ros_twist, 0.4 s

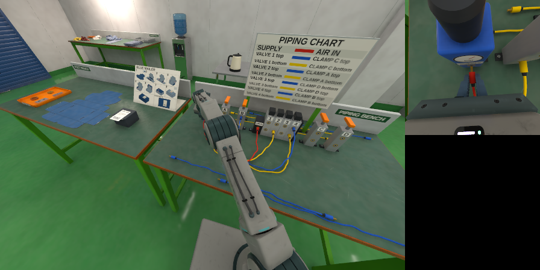R 731 359 57, 41 -4 -91, -9 -100 0, 14. Base. Camera 3 173 607, 70 20 -69, 27 -96 0

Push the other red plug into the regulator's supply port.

twist: {linear: {x: 0.026, y: -0.002, z: -0.002}, angular: {x: 0.00, y: 0.00, z: 0.00}}
gripper: {position: 0.000}
cmd_vel: {linear: {x: 0.000, y: 0.000}, angular: {z: 0.000}}
